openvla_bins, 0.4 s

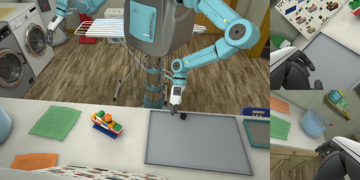R -434 -285 1090, 5 73 68, -73 49 -48, 96, tips 15 -12 123, 21 106 124, 4 106 125. L 188 102 939, 5 74 67, 19 -67 72, 15, tips 17 -26 106, 18 -68 107, 6 -43 74. Base. Camera 794, -5 -73 -68

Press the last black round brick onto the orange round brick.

128 128 128 128 128 128 255 128 128 128 128 128 128 128 128 128 171 132 137 128 115 118 40 128 128 128 128 128 128 128 128 128 128 128 128
